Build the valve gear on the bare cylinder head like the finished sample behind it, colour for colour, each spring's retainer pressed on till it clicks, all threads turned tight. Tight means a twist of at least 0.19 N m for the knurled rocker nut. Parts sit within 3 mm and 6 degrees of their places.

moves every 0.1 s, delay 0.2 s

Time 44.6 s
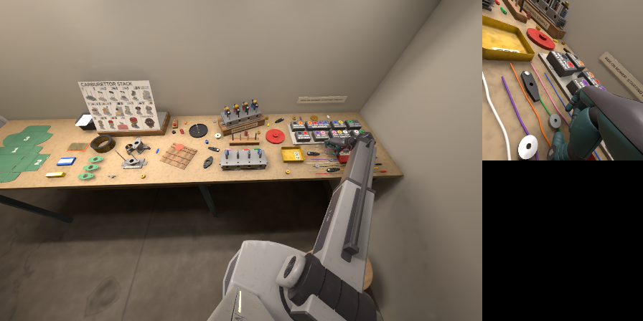C555 R642703411499600500452500588022t516520606i516577605m506536587r491531578l481532571e645648369

R500501500t500502499i500497500
R498502499t500503500r500500499l501500500
R497503499t500501500i500500501
R497504499i500499500
R498505500t500507498i501492498m500499498r500500497l501500499
R499505500t500500499i500498500m500501500r500500499l500500501
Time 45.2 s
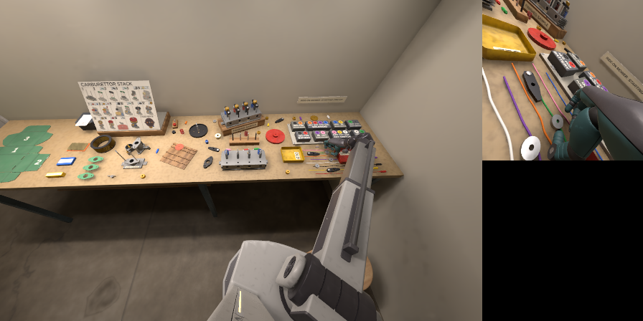C555 R641704411499600500452500588019t516522605i517576605m506536587r491531578l482532570e644649369

R499505500m500501501r500500501l500500501
R499506500r500500501
R500506500
R500505500
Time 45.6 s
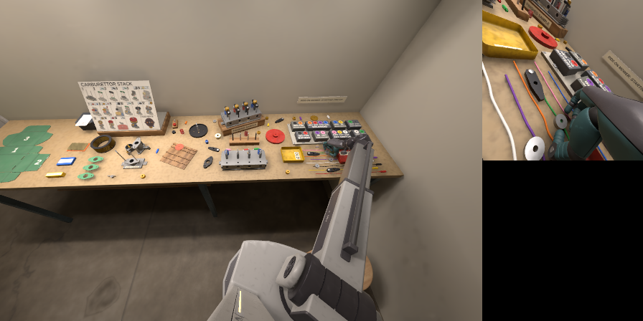C555 R641706411500600500452500588017t516522604i517573605m506537587r491531578l482532570e643651369

R500505500
R500500500
hold
hold
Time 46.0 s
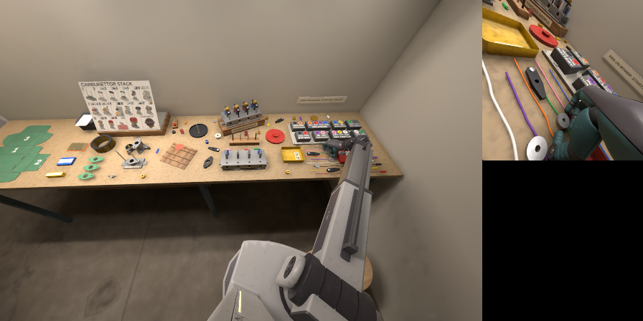C555 R641708411499600500452500588018t516522605i517573605m506537587r491531578l482532571e643653369

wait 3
R501501500t500501500i500498500
R501502500t501505499i501495500
hold
R500502500t501504500i501495500
Ri500495500
Rt500502500
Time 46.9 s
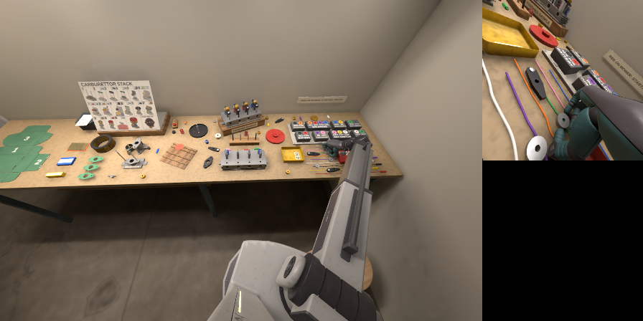C555 R641707411499600500452500588013t517525604i517570605m506537587r491531578l482532571e643653369

Rt500502500i500496500
Rt500501500i500500501
Rt500501499i500498499m500499499r500500498l501500499
Rt500503498i501495498m500498496r500499496l502499497
Rr500499496l502499496
Rt501504499i501495499m500498496r500499496l502499496
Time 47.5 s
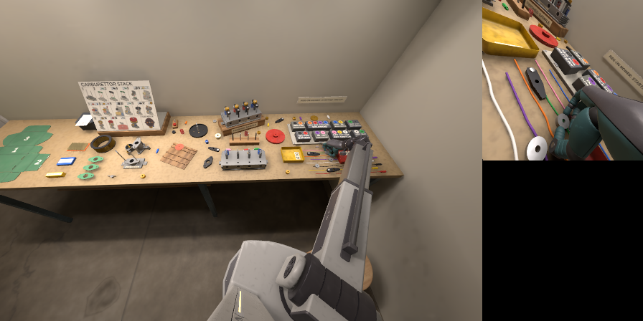C555 R641708411499600500452500588008t517528604i518566605m506536586r491531578l482532570e643653369

Ri501495499m500498496r500499496l502499496
Rm500498496r500499496l501499496
Rm500499496r500499496l501499496
Rt500504498m500499496r500499496l501500497
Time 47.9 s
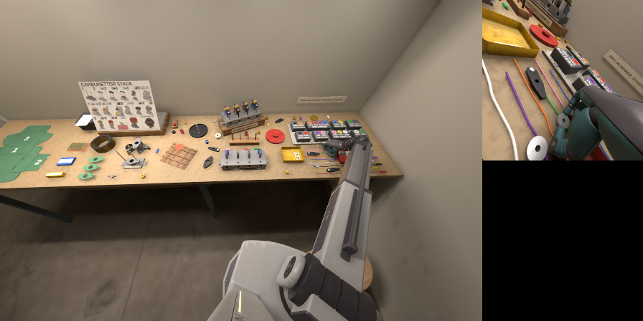C555 R641708411499600500452500588006t518529604i518565605m507534581r492530573l483530564e643653369

Rm500499496r500499496l501500497
Rm500499496r500499496
Rm500499496r500499496l500501498
R500500500
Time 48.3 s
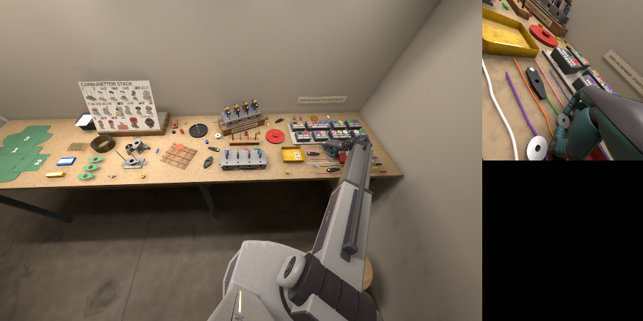C555 R641708411499600500452500588005t518529604i518566605m507532576r492529569l484530560e643653369

R500495500m500500497r500500497l500501499
R500486500
R499475500500499499500
R497467500500498499500i501494497m500501498r500500497
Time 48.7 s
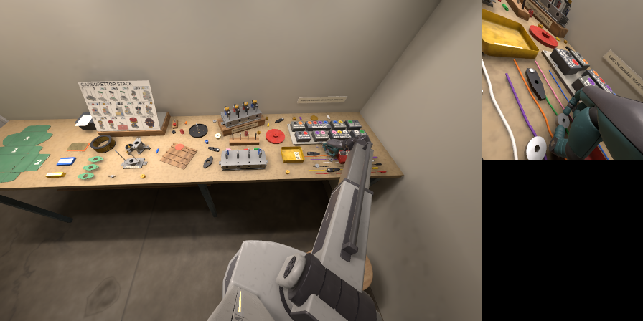C555 R641706411499600500452500588005t518529604i518566605m507532572r492528566l483531557e643652369

R490459499500496500500
R482453499500495501500
R471456498500495500500
R462464497500495500500
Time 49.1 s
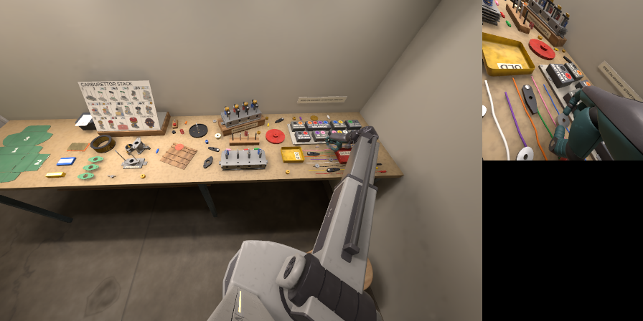C555 R637690410500600500448500585005t518529604i518565605m507533570r492528565l483531557e641640369

R454473496500495501500
R451482496500495501500
R449491496500495500500
R447496496500495500500
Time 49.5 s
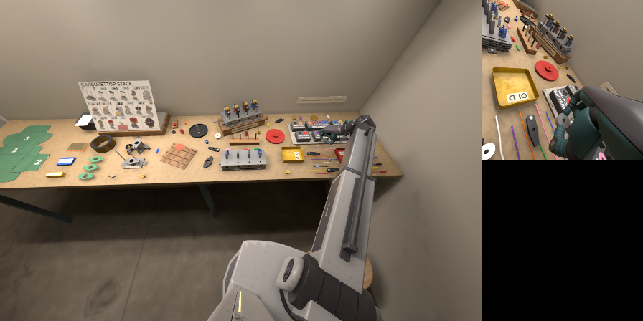C555 R619675409500600500442500581005t518529604i518565605m507533570r492528565l483531557e628625367

R446498496500495501500t499503499i500495499r499501498
R446499496500495501500t499502499i500496499m500500502r499501499l501500502
R447500495500495501500m500500504r499501500l501500503
R446501495500495501500r500501501
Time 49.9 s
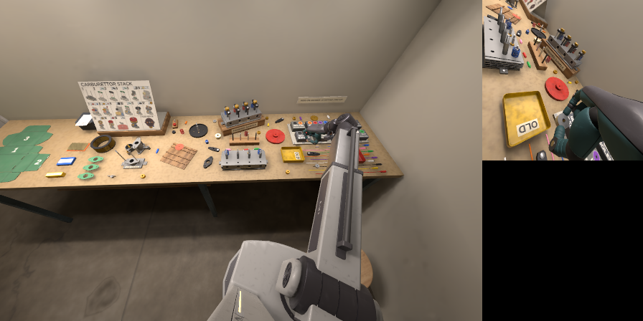C555 R596673407501600500436500577005t518529604i518566605m507533570r492528564l483531557e608623365

R446500496500495500500i501495498
R446500496500495500500
R446500495500495501500t500503498i501495497r500500498
R447500495500495501500i501494497m500500499r500500497l500501500
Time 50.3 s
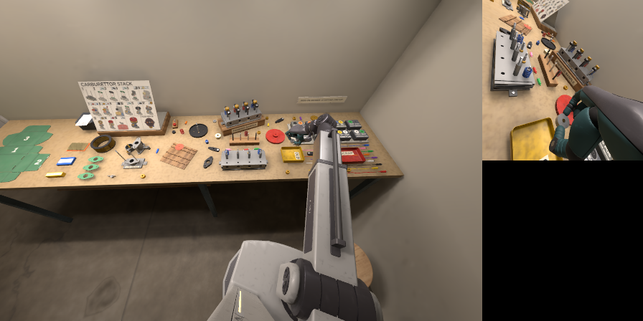C555 R571673405501600500430501572005t518529604i518566605m507532573r492529567l483531559e588623364

R447500496500495501500m500500498l500500499
R448502496500495501500m500500497
R450506496500495501500r499500497
R454511496500495501500l501500500
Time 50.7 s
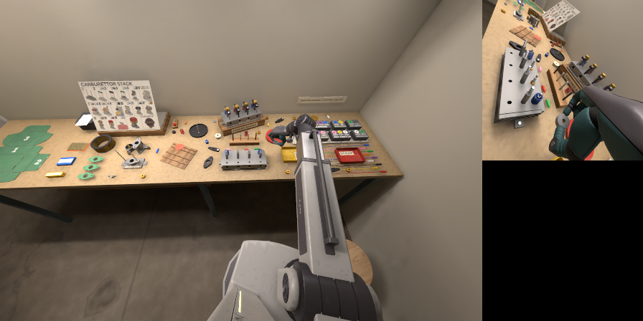C555 R547674402501600500425500566005t518529604i518565605m507532572r492529565l483531558e569623362

R468517497
R485519499500498501500
R495512500
R500504500
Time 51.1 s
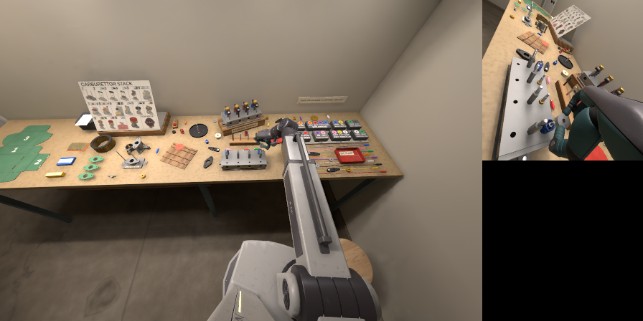C555 R530680401501600500421500562005t518529604i518565605m507533571r492529564l483531557e554627362

R502500500500500500500
hold
R501500500
R501500500
